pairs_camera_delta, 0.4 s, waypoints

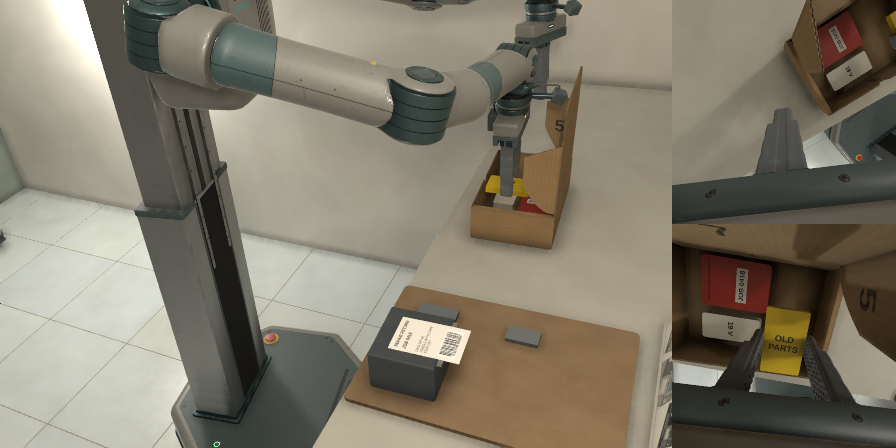R 358 -86 1390, 11 81 57, -39 56 -73, 51. L 463 -296 1527, 12 89 44, -74 37 -56, 0. Base. Camera 843, -10 -83 -55

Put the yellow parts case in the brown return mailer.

R: position x=+7 y=+64 z=+42 rotation rx=-0.1 ry=-0.9 rz=-0.5 grip=-5 | L: position x=+0 y=+0 z=+0 rotation rx=+0.1 ry=+0.0 rz=+0.0 | base forward=+0 left=+0 turn_left=+0.0
